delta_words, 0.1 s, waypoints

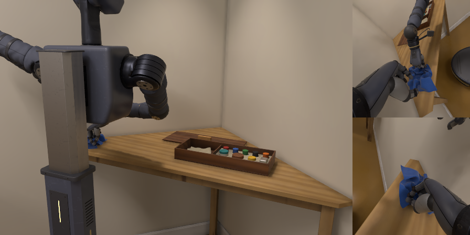R -430 528 1568, 0 100 0, -90 0 43, 0, tips 12 50 119, 23 46 122, 7 45 63, -10 43 56, -22 42 51. L -577 348 1566, -1 100 0, -97 -1 -25, 17, tips 15 -25 125, 15 -69 125, 6 -43 75, -10 -40 66, -21 -39 60. Base. Camera 550, 0 24 97, 100 -1 0

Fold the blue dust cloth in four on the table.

R right 5 up 6 near 1 tipaway 0 open 1t503492505i494507504m499499512r500498510l501497509 L right 1 down 1 cw 1 close 1t500500500i500500500m500500500r500500501l500499500 B500500500
